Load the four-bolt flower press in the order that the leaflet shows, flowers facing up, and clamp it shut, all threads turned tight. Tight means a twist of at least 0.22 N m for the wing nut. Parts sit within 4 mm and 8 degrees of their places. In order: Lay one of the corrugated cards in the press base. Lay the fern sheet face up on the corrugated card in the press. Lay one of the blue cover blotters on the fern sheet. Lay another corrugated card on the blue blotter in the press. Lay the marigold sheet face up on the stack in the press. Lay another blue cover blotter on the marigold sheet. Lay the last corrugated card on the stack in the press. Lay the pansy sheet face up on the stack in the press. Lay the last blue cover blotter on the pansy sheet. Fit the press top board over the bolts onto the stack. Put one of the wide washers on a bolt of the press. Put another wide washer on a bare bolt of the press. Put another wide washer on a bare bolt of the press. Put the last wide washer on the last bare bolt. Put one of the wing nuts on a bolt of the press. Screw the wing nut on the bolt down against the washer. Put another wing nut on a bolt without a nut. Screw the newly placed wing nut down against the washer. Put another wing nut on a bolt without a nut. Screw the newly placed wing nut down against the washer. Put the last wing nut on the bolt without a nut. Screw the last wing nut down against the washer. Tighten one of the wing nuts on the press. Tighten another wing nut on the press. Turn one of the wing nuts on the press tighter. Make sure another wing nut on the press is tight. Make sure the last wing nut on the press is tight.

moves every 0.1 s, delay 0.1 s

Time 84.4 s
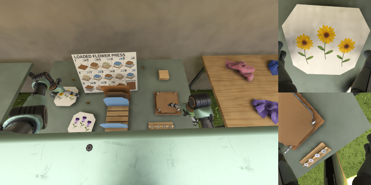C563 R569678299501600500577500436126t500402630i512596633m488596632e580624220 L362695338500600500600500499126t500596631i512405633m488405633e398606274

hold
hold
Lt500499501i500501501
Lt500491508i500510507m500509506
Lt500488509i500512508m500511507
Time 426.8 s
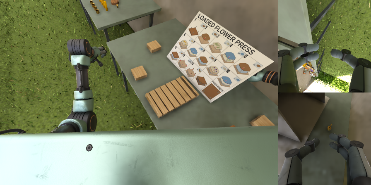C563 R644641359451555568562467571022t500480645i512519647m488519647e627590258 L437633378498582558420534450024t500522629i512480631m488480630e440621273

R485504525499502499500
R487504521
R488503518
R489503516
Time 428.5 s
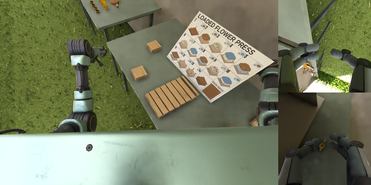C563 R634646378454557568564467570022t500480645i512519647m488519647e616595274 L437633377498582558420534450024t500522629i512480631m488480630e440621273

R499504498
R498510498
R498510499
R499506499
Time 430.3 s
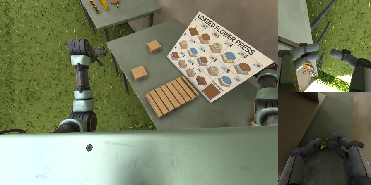C563 R634650379454557568564467570012t500486646i512519647m488511647e615595277 L437633378499582558420534450024t500522629i512480631m488480630e441621273

Rm500493497
Rm500493497
Rm500493497
R499501499
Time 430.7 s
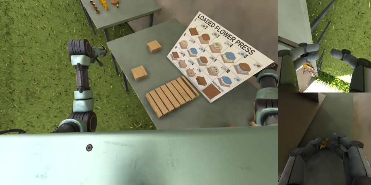C563 R634650379454557568564467570011t500486647i512519647m488510646e615595277 L437633378499582558420534450024t500522629i512480631m488480630e441621273

R500498499499501499500
R500496498
R502495494
R504495491t500503500
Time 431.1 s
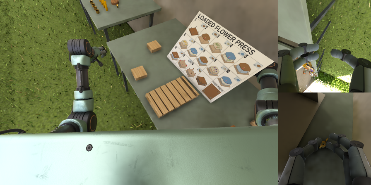C563 R634650378455558568564468570012t500485647i512519647m488509646e615595276 L437633377498582558420534450024t500522629i512480631m488480630e440621273

R504495489
R503496490m500495499
R502498493
Rt500502501
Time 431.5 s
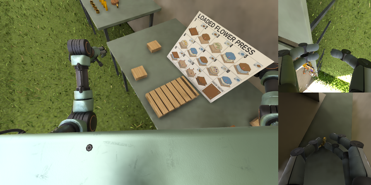C563 R636648375455558568564467570008t500487647i512519647m488505645e618595271 L437633377498582558420534450024t500522629i512480631m488480630e440621273

R499499499m500499501
Rt500502501
Rt500511495m500496498
Rt500511495m500496498
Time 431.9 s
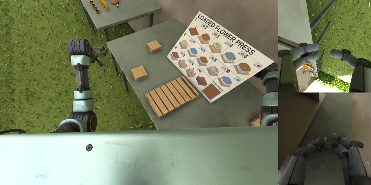C563 R637648374455558568564467570007t500488648i512519647m488505646e618595271 L437633377498582558420534450024t500522629i512480631m488480630e440621273

Rm500497498
hold
Rm500494497
Rm500493497
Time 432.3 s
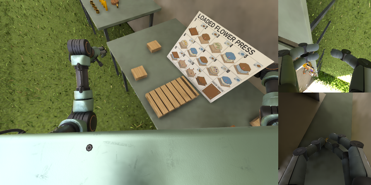C563 R637648374455558568564467570003t500493646i512519647m488507646e618595271 L437633377498582558420534450024t500522629i512480631m488480630e440621272

hold
hold
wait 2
R499493499
R499487499
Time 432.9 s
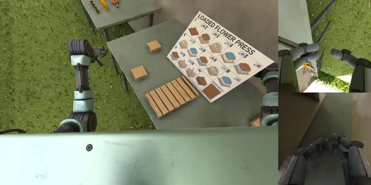C563 R636648374455558568564468570003t500493646i512519647m488507646e618595271 L437633377498582558420534450024t500522629i512480631m488480630e440621272

R500484499
R500485498501499500500
R499491498
R498496499
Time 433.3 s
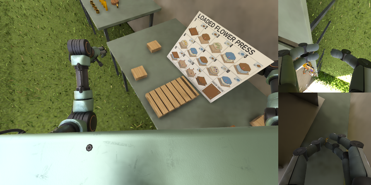C563 R637643374455557568563467570003t500493646i512519647m488507646e620594269 L437633377498582558420534450024t500522629i512480631m488480630e440621273

hold
hold
R506498486
R513498474
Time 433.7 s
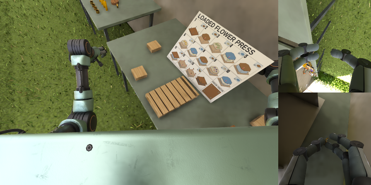C563 R637642374454557568563467570003t500493646i512519647m488507646e620594268 L437633377498582558420534450024t500522629i512480631m488480630e440621272

R517498469
R516498470
R516498470
R515498470
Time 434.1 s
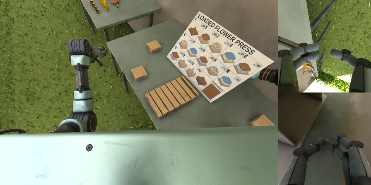C563 R644642361455557568563467570003t500493646i512519647m488507646e626590258 L437633377498582558420534450024t500522629i512480631m488480630e440621273

R515498471
R516499470
R516499469
R515498470
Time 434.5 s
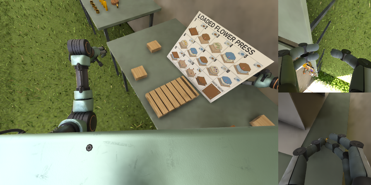C563 R652642349455557568563467570003t500493646i512519647m488507646e631584250 L437633377499582558420534450024t500522629i512480631m488480630e440621273

R515498470
R515498470
R516498469
R514498472
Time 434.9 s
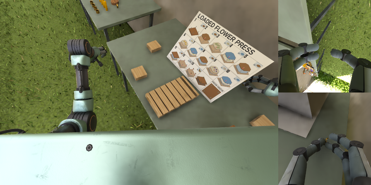C563 R659642336455557568563467570003t500493646i512519647m488507646e635576244 L437633377499582558420534450024t500522629i512480631m488480630e440621273

R508498482
hold
hold
hold
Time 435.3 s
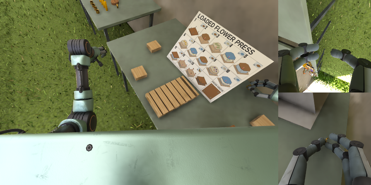C563 R662642330455557568563467570003t500493646i512519647m488507646e636573242 L437633378498582558420534450024t500522629i512480631m488480630e440621273

hold
hold
R498498498
R498499498
hold
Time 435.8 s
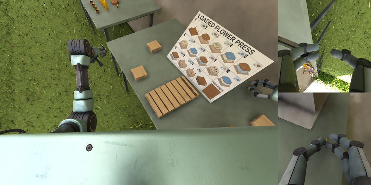C563 R662642330455557568563467570003t500493646i512519647m488507646e636572242 L437633378498582558420534450024t500522629i512480631m488480630e440621273

hold
R499498498
hold
R499498500496498496500
R499499503489495489500
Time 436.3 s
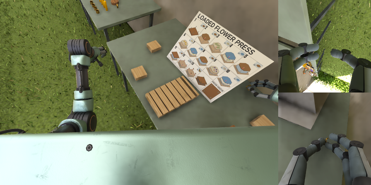C563 R662642330455557568563467570003t500493646i512519647m488507646e636572242 L437633378498582558420534450024t500522629i512480631m488480630e440621273

R499499505484492485500
R499499505483492485500
R500498504484492486500
R500499503485492487500
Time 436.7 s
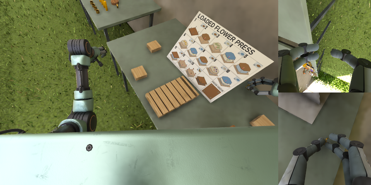C563 R662643331460575553552471581003t500493646i512519647m488507646e637569246 L437633378498582558420534450024t500522629i512480631m488480630e440621273

R501500503485492488500
R501501504485491488500
R500502504484490488500
R500503504484491489500
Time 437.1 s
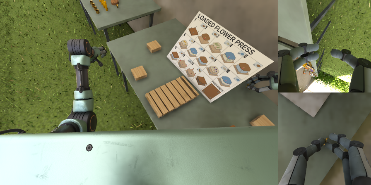C563 R663644333472592527535484592003t500493646i512519647m488507646e633577254 L437633378498582558420534450024t500522629i512480631m488480630e440621273

R499505502489494493500
R499508500495497497500
R500508498
R500505497500500499500
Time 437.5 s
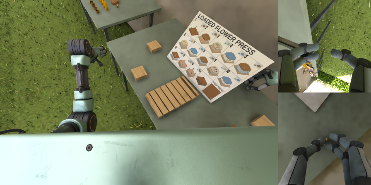C563 R664647334480598509525496597003t500493646i512519647m488507646e628583265 L437633377498582558420534450024t500522629i512480631m488480630e440621272

R499501498
hold
hold
hold
